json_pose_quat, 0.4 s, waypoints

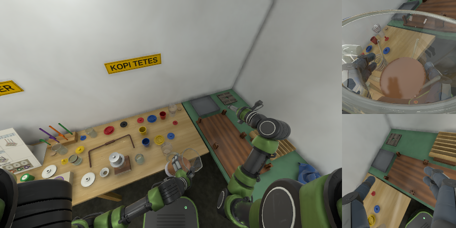R 525 -366 364, 63 -25 -73, -59 -77 -25, 105, tips 0 -62 146, 12 61 146, -12 61 146. L 338 -75 156, 84 -11 -53, -41 -77 -49, 109, tips 0 68 146, 12 -59 146, -12 -58 147. Base. Head 0 52. Camera 107 -2 895, 62 0 -78, 0 -100 0
{"right": {"position": [0.525, -0.366, 0.364], "rotation": [0.002, -0.866, 0.342, -0.365], "gripper": 0.105, "thumb": [0.000, -0.062, 0.146], "index": [0.012, 0.061, 0.146], "middle": [-0.012, 0.061, 0.146]}, "left": {"position": [0.338, -0.075, 0.156], "rotation": [0.117, -0.813, 0.318, -0.473], "gripper": 0.109, "thumb": [0.000, 0.068, 0.146], "index": [0.012, -0.059, 0.146], "middle": [-0.012, -0.058, 0.147]}, "base": [0.000, 0.000, 0.000], "head": [-0.001, 0.901]}

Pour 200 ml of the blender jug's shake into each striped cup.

{"right": {"position": [0.525, -0.365, 0.365], "rotation": [0.003, -0.866, 0.343, -0.364], "gripper": 0.106}, "left": {"position": [0.331, -0.025, 0.189], "rotation": [0.228, -0.804, 0.191, -0.515], "gripper": 0.094, "thumb": [0.000, 0.030, 0.151], "index": [0.012, -0.020, 0.145], "middle": [-0.012, -0.020, 0.145]}}
